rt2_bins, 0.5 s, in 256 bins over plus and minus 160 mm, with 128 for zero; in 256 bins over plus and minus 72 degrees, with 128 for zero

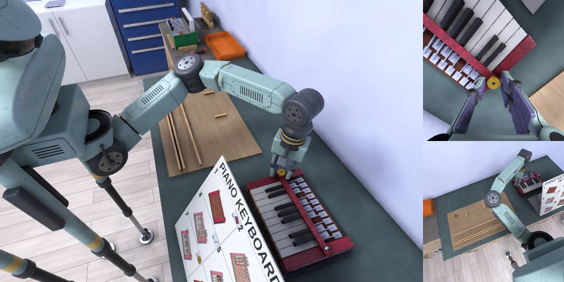R 731 -177 74, 0 0 -100, -68 73 0, 31. Base. Camera 436 -501 641, 16 66 -73, 96 -28 -4

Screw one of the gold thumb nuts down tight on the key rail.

0 128 129 128 128 128 228 188 128 128 128
